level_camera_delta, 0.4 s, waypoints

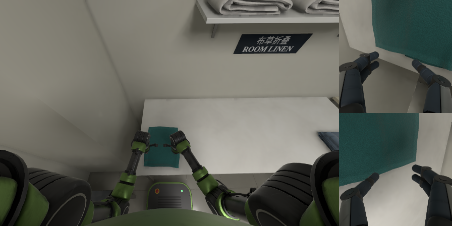R 42 878 331, -2 86 52, 2 -52 86, 72, tips 0 -45 146, 12 44 147, -12 44 147. L -165 877 335, -2 85 52, -3 52 -85, 72, tips 0 45 146, 12 -44 147, -12 -44 147. Base. Head 0 55. Camera 1802, 0 82 57, 100 0 0

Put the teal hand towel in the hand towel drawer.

R501499533496500500502t500499500i500501500m500501500 L500499533495500500503t500501500i500499500m500499500 B500500500 E499500
